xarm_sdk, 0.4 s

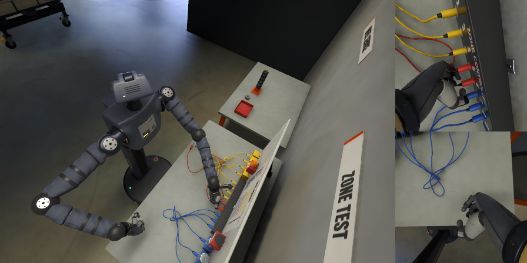R 356 -373 142, -38 67 -64, 68 -27 -68, 13, tips 17 27 106, 17 67 108, 6 43 74, -10 40 66, -21 39 60. L 704 -53 53, 48 -69 -54, 1 -61 79, 13, tips 17 -27 106, 17 -67 108, 6 -43 74, -10 -40 67, -21 -39 59. Base. Camera 623 -424 1311, -23 53 -82, 84 54 11
right.set_servo_cartesian([355.9, -372.9, 141.5, -133.3, -20.7, 48.2])
right.set_gripper_position(119)
right.move_thumb(16.9, 26.7, 106.1)
right.move_index(17.2, 67.2, 107.7)
right.move_middle(6.4, 43.2, 74.0)
right.move_ring(-9.6, 40.0, 66.3)
right.move_little(-21.3, 38.6, 59.9)
left.set_servo_cartesian([704.1, -53.2, 53.0, 124.1, -16.8, 24.0])
left.set_gripper_position(119)
left.move_thumb(17.1, -26.9, 106.2)
left.move_index(17.1, -67.4, 107.8)
left.move_middle(6.4, -43.2, 74.4)
left.move_ring(-9.8, -40.4, 66.7)
left.move_little(-21.5, -38.7, 59.3)
base.move(0.0, 0.0, 0.0)

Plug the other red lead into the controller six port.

right.set_servo_cartesian([355.5, -372.9, 141.6, -133.3, -20.7, 48.2])
right.set_gripper_position(120)
right.move_thumb(16.9, 26.8, 106.0)
right.move_index(17.1, 67.1, 107.6)
right.move_middle(6.3, 43.2, 74.2)
right.move_ring(-9.7, 40.0, 65.6)
right.move_little(-21.1, 38.6, 60.0)
left.set_servo_cartesian([671.1, -52.2, 54.4, 124.2, -16.7, 23.8])
left.set_gripper_position(113)
left.move_thumb(17.0, -26.7, 106.5)
left.move_index(16.9, -66.4, 107.7)
left.move_middle(6.4, -43.3, 74.1)
left.move_ring(-10.8, -39.4, 65.6)
left.move_little(-21.0, -38.8, 59.0)
base.move(-0.1, 0.0, 0.0)
